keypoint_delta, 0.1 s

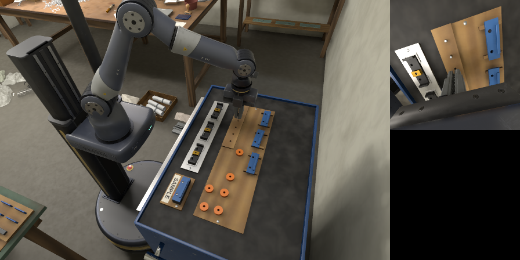R 123 638 643, 0 100 0, 93 0 -38, 4. Base. Camera 678, -5 74 67, 100 7 0

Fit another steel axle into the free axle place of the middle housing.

R475488494505501499497501502
